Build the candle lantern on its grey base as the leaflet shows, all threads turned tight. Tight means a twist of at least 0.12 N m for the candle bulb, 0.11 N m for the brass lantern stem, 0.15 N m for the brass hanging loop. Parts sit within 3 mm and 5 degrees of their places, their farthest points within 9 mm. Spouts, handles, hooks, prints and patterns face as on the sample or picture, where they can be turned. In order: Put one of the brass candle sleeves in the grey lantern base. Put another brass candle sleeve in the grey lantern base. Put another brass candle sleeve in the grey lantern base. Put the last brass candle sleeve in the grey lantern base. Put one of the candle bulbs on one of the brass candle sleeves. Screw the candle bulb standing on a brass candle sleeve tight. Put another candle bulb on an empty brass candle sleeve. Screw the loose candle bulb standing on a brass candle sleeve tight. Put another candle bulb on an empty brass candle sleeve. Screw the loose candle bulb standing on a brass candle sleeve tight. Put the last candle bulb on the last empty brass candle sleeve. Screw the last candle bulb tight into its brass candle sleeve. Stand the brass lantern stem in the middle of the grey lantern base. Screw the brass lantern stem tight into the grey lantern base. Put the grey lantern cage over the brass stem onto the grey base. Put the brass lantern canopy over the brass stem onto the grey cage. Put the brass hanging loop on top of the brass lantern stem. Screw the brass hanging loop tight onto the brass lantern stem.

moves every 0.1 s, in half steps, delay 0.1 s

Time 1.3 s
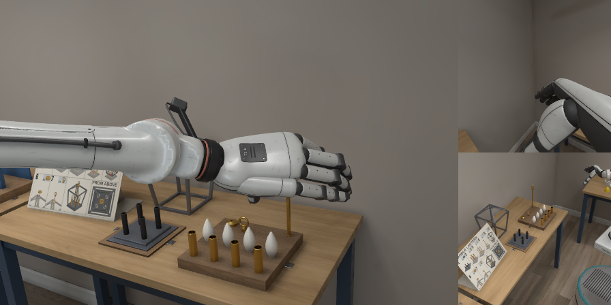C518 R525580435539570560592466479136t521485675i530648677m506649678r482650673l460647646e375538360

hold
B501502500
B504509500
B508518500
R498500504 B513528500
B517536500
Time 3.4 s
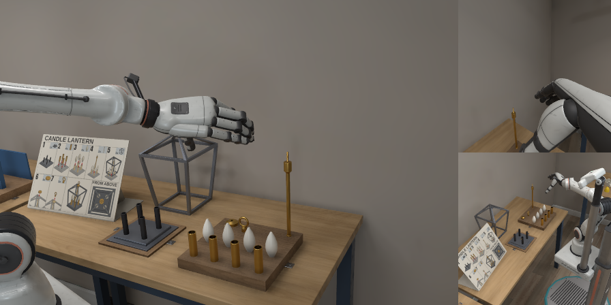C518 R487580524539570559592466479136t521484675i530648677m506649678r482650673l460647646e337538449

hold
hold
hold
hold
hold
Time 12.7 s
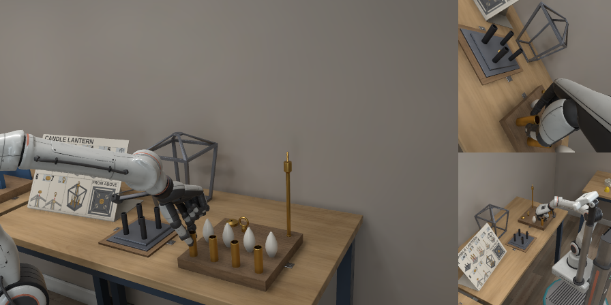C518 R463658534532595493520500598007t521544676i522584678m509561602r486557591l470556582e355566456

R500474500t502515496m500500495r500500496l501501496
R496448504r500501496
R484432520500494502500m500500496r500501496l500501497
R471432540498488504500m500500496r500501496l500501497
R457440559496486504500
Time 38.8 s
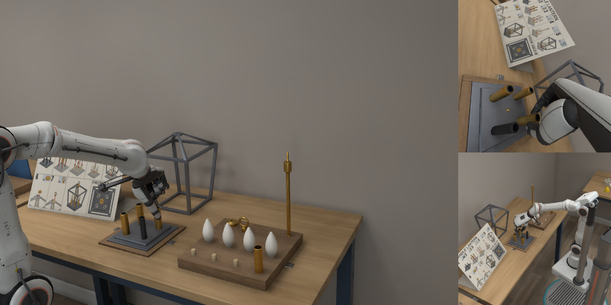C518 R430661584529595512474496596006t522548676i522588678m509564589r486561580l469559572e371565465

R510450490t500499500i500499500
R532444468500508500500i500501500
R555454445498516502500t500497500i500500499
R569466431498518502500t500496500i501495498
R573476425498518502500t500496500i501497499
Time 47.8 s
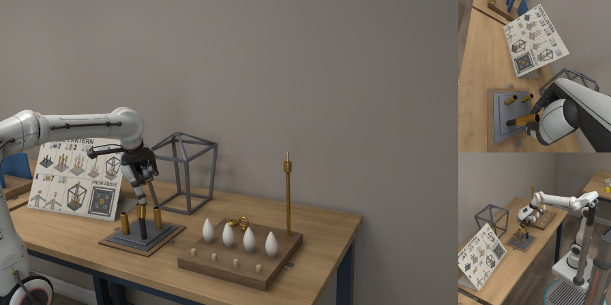C518 R422642570519598495472510595007t522547676i522586678m510564589r486561579l469559572e366565458

R494500490508500494500
R494502490510500492500
R494504490512500492500
R494504490514500490500
R494506490514500490500
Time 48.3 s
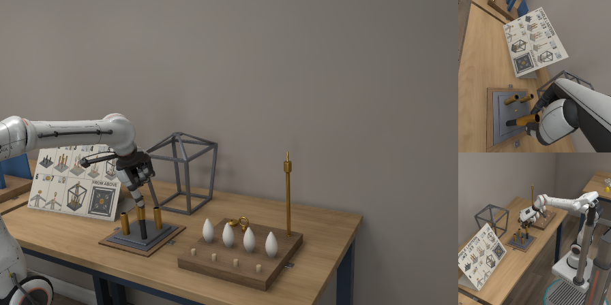C518 R421643568525597504472504596007t522547676i522586678m510564589r486561579l469559572e362566452

R496504490512500492500
hold
R500500498
hold
hold
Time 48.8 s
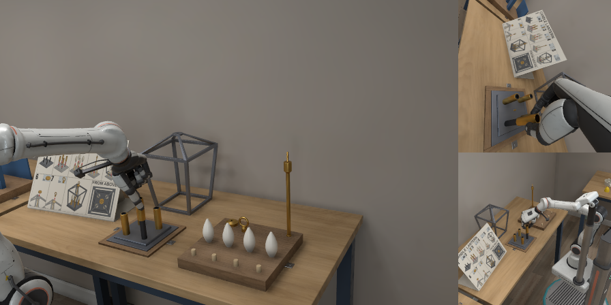C518 R420644568530595510472498596007t522547676i522586678m510564589r486561579l469559572e358567446

hold
R500524498
R502550498
R502562500
R500558498
R500548498
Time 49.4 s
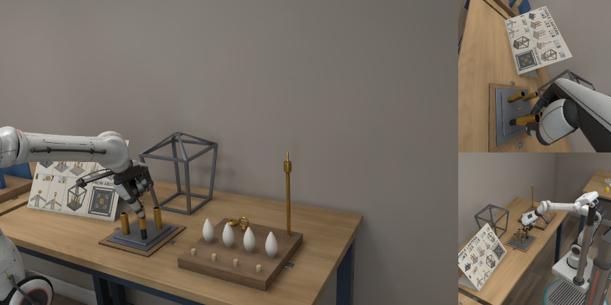C518 R421653568530595510472499596007t522547676i522586678m510564589r486561579l469559572e359567448

R500532498
R500516498
hold
hold
hold
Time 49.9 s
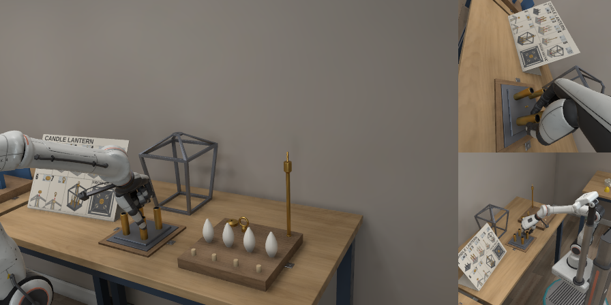C518 R420661568530595510472498596007t522547676i522586678m510564589r486561579l469559572e360566450

R504474498502500498500t501507498i501494498
R508450496506500498500t501500500i500499500
R524446488514506498500t500499500i500501500
R542456483522514498500t499498500i500501500
R554466477528518496500t499497500i500501499
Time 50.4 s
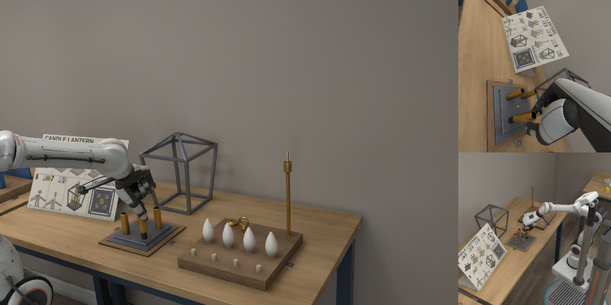C518 R425651566532593518477489597009t522546676i522589678m510564589r486561579l469559572e355568445

R564470473530520496500t499495500i499504500m500499503r500499502l500499502
R576476473522522502500t499490500i499510500
R590480473512526508500t500487500i500512500m499500508r500497508l501497507
R598488473506528514500i500509500m500499506r500498506l501498505
R600496474500530518500m500500509r500496506
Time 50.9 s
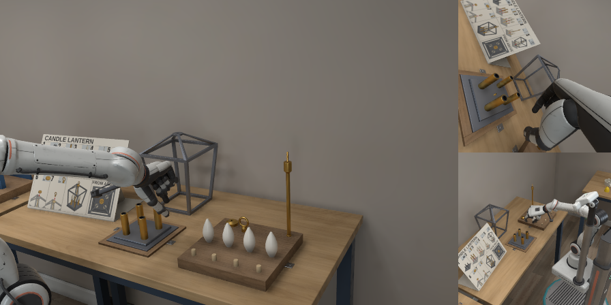C518 R444644561534590528496472596026t521534676i522600678m509563594r486558585l469556577e350569448

R590502479494528522500m500500508r500498505l501498504
R576506483490524522500m499500507
R564508487486518522500r500500503l501499503
R558512489482516524500m500500502r500501502l500500502
R548514491482514522500r500501502l500501502
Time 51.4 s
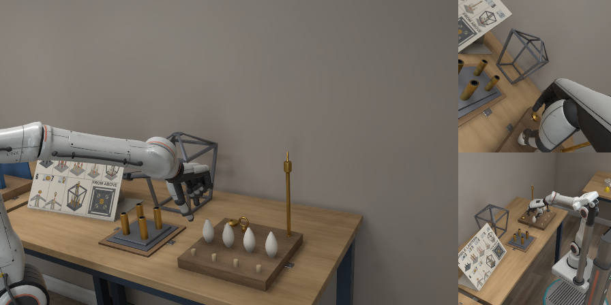C518 R465646555517597515523481596030t522531676i522602678m509562604r486556592l470554582e364565460

R540518491484512520500m500500501
R532522494486510516500l500501501
R526526496488508512500
R514528498494504508500
R506526498
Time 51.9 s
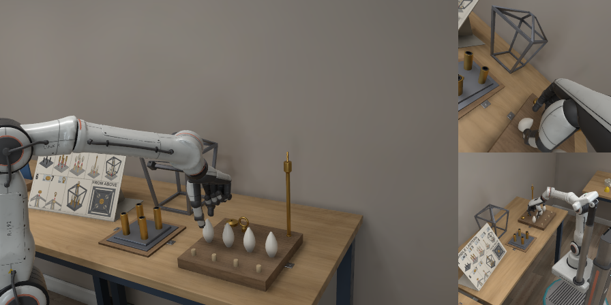C518 R474653553500600501534499594030t522531676i522602678m509562605r486557593l469555584e379565469

R502516498
hold
R498498498
R498498498498500500500
hold
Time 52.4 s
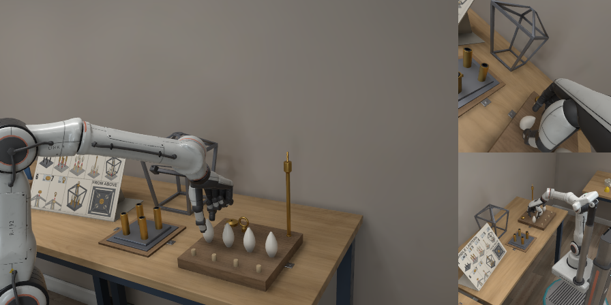C518 R474656553500600501534500594030t522531676i522602678m509562605r486557593l469555584e381565470

hold
R500512500t500502500i500498500
R500526500t500504500i500496500
R498530500
R498524498t500503500i500496500
